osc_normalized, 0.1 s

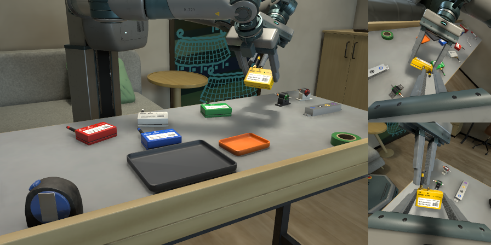R 761 -254 909, 6 65 -76, 99 -11 -1, 79. L 734 -217 937, -9 -75 -65, -85 -28 45, 22. Camera 992 -1201 1095, -43 84 -34, 89 46 0

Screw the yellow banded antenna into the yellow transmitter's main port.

[0.000, 0.000, 0.000, 0.000, 0.000, 0.000, -0.02, -0.002, -0.002, 0.001, 0.001, 0.012, 0.007, 1.00]
